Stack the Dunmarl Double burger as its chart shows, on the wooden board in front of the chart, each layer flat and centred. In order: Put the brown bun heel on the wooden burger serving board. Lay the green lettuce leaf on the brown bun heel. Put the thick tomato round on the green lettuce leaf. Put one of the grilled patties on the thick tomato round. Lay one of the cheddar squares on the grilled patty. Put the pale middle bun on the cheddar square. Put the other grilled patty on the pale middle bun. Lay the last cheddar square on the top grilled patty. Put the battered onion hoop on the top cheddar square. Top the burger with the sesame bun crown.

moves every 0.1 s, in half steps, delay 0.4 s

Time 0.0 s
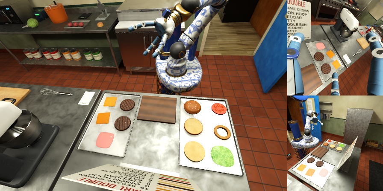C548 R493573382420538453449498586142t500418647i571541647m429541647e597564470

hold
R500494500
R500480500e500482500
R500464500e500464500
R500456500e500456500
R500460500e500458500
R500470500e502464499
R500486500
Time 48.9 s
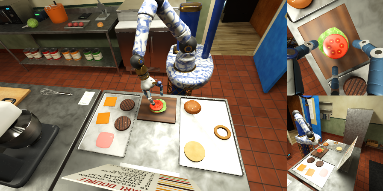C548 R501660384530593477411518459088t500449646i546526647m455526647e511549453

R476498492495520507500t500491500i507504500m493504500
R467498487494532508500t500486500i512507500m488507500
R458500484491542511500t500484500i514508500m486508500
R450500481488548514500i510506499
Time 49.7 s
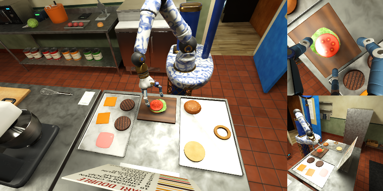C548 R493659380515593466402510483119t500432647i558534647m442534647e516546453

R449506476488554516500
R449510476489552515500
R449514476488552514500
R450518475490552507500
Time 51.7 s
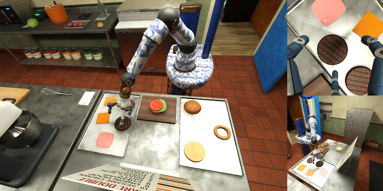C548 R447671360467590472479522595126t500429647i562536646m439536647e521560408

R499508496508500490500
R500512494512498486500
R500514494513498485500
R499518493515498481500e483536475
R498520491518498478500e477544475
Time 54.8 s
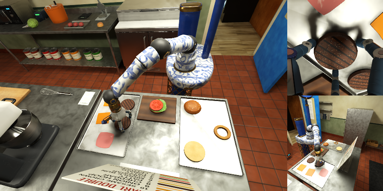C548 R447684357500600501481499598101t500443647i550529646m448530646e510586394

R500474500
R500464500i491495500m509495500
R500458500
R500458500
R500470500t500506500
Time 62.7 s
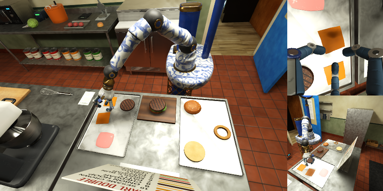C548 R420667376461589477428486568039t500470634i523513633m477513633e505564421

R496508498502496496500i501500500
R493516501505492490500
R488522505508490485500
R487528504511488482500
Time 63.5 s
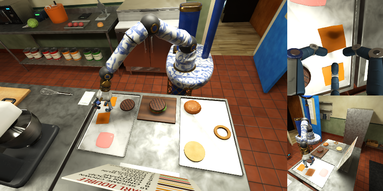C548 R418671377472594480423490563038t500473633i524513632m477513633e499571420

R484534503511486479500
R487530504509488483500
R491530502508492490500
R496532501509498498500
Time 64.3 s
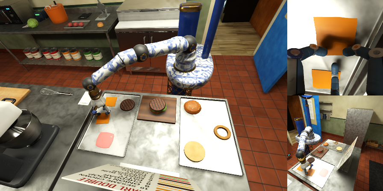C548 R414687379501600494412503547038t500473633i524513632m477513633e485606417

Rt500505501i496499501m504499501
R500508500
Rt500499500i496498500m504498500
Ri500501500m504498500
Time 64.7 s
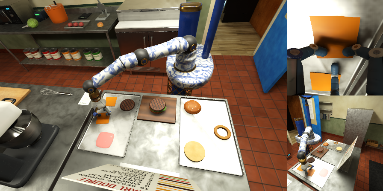C548 R413688378500600496412502547037t500473632i523513632m477512632e485609416

Rm504498500
Ri500501501m504498501
Ri500501501m503498501
Rm503498501
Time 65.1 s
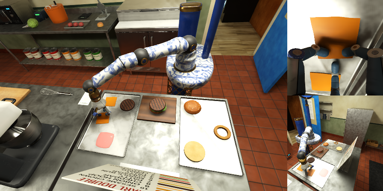C548 R413688378500600496412502547031t500475632i522512632m482511632e485609416

Rm503498501
Rm503498501
Rm504498501
Rm504498501
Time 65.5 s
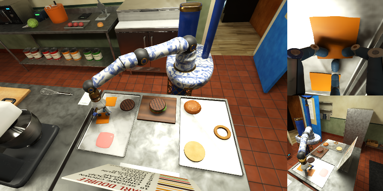C548 R413688379500600496412502547028t500475632i522512632m486508632e485609416

Rm504498501
Ri500501501m504498500
Rm504497500
Rm504497500
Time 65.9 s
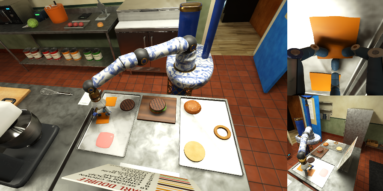C548 R413688379500600496412502547025t500475632i522512632m490506632e485609417

Rm504498500
Rm504498500
Rm504498500
Rm504498500
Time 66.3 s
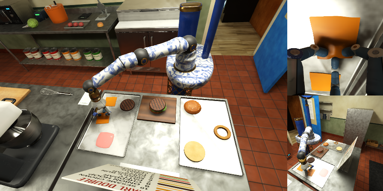C548 R413688379500600496412502547022t500475632i522512632m494503632e485609417

Rt500505500i496499499m503498497
Rt500508498i492497497m507497494
Rt500510496i488494494m510495490
Rt500508497i489495495m510495492
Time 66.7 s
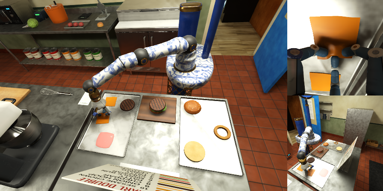C548 R413688379500600496412502547020t500475632i522512632m497501633e485609417

R499496501t500506498
R500486500i494497498
R500478497494500500500t500506499i493497498m508495495
R500470494486500499500t500506498i493496497
R499460496477500499500t500507498i492496497m509494494
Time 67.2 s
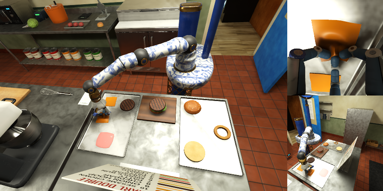C548 R414688378500600496412502547009t500482629i516508629m501499629e485609416

R499450496472500499500i492495496m510494493
R499446496467500500500t500508496
R500444494465500500500i491495495
R500450497466500498500i491495494m509494491
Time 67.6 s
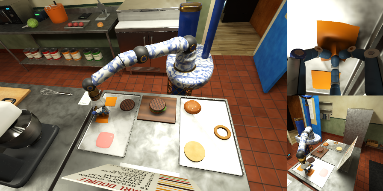C548 R413683378501599489412506547008t500483631i515509630m501500631e485601420

R500460497472500499500t500509495
R500478497483500499500
hold
R500500500
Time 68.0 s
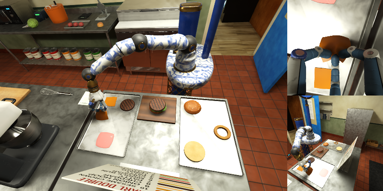C548 R413672376501594466412517544008t500483632i515508631m501500632e484589429

Ri491495494
hold
hold
hold
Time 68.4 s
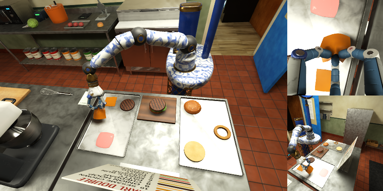C548 R413668375501590456412522542007t500483632i515508631m501500632e484587433

hold
hold
hold
hold
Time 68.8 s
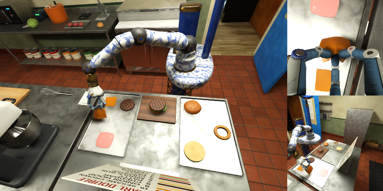C548 R413668375501590456412522542007t500483632i515508631m501500632e484587433

hold
hold
hold
hold
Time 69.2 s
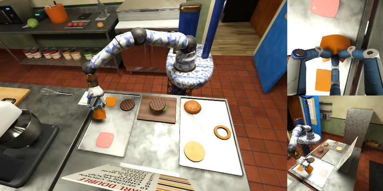C548 R413668375501590456412522542007t500483632i515508631m501500632e484587433

hold
hold
hold
hold
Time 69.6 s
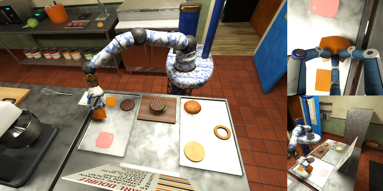C548 R413668375501590456412522542007t500483632i515508631m501500632e484587433

hold
hold
hold
hold
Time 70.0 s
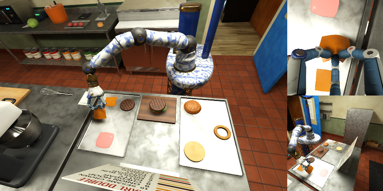C548 R413668375501590456412522542007t500483632i515508631m501500632e484587433

R514494501t500508496m509494492
R528486501i492495495m508495493
R542478502t500507496i493496495
R554474503t500507497i493496496m507495494
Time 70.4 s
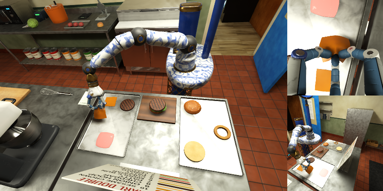C548 R413668375501590456412522542007t500483632i515508631m501500632e484587433

R565468503
R578464505t500506497
R589464506m507495494
R597466506
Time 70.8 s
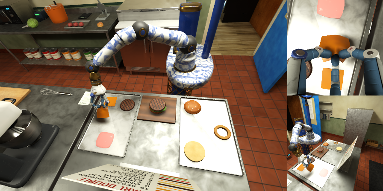C548 R422664376501590456412522542007t500483632i515509632m501500632e489576435

R605478505
R607492505
R609500507i494496496m506495494e556454520
R607502505
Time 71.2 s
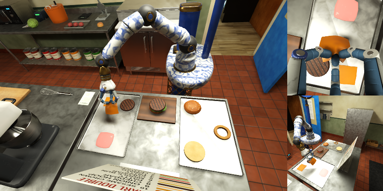C548 R440657377501590456412522543008t500483633i515509632m501500632e502559438

R609504507
R607504505
R607504505
R609502507
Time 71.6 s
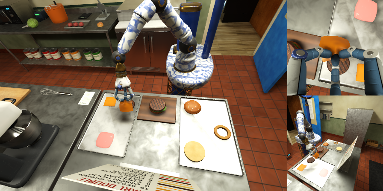C548 R463656378501590456412522543008t500483633i515509632m501500632e515548442

R609504507
R601512511504500499500
R575538523516500499500
R547560533526498498500
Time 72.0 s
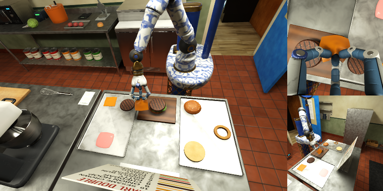C548 R486656379501590456412522543008t500483633i515509632m501500632e528541445

R521558529531498499500
R506544522531500499500
R502530514528500501500
R499522511525500501500
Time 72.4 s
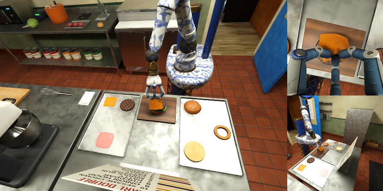C548 R503664384501594465412518544008t500483633i515509632m501500632e534539442

R500518508520500501500
R498514507514500501500
R500508506510500502500
R500506503506500500500
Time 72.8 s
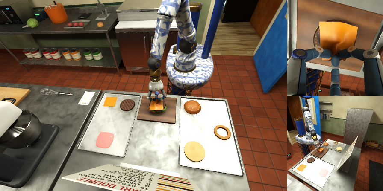C548 R504671388501599485412508547008t500483633i515509632m501500632e533542432

R501504501
R501502501501500499500
hold
R500502500
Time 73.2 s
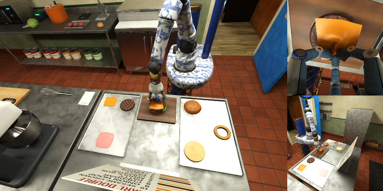C548 R504673390500600492412504547007t500483633i515508631m501500632e534543428

hold
hold
R501502499
R501504499m505496495
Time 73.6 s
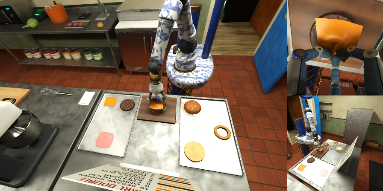C548 R504673390500600493412504547007t500483633i515508631m501500632e534543428

Rt500502498i498500499m498500497
R500502500t500495499i504503500m485507500
Rt500490501i508505502m477512501
Rt500489501i509506502m477512501
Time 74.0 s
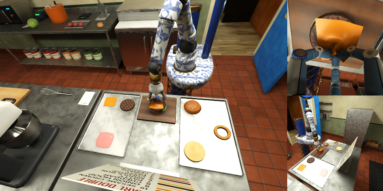C548 R504674390501600493412504547007t500483633i515508631m501501632e533543428

Rt500491501i508505502m486508501
Rt500494500i506504501
Rt500496501i495497498m508496497
Rt500506498i484490492m518490491
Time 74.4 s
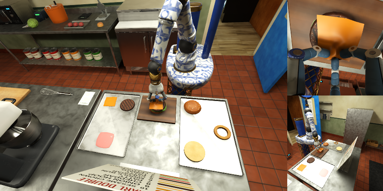C548 R504674390501600493412504547029t500476632i520512632m483510632e533543428

Rt500516493i475485483m526485482
Rt500518491i477487481m522487481
R499496501497500500500t500508495i491495492m508495492
R500490503494500500500t500493503i506507504m492507505
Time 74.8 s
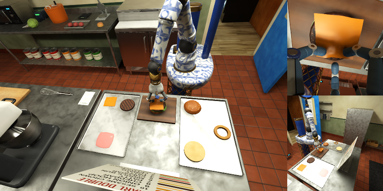C548 R504674390501600493412504547030t500471632i518511630m484509630e533543428

R500484506490500501500t500485507i517513510m481514511
R500478506486500499500i518513510m480514511
R500472506480500499500t500492503
R498466507477500499500t500497501
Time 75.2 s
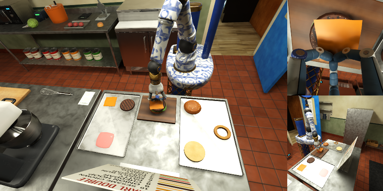C548 R504673390501600491412505547005t500484626i508502623m494501622e533543429

R500462508475500499500m498502500
R498460507473500500500
R498466507475500499500
R498472504480500499500
